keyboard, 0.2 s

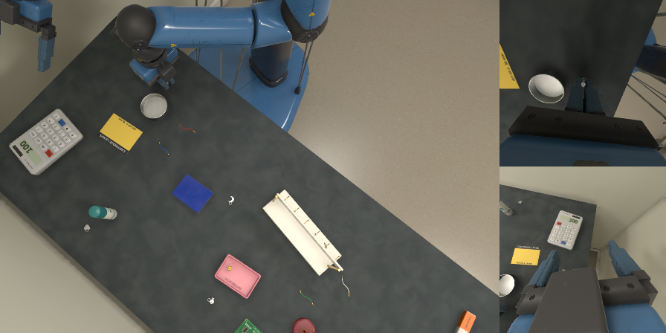R -469 658 364, -40 69 -60, -91 -21 36, 94. L -202 802 371, 0 100 0, 69 0 72, 8. Base. Camera 832, 0 98 19, 100 0 0

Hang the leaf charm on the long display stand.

L> d1 r3 s1 x3
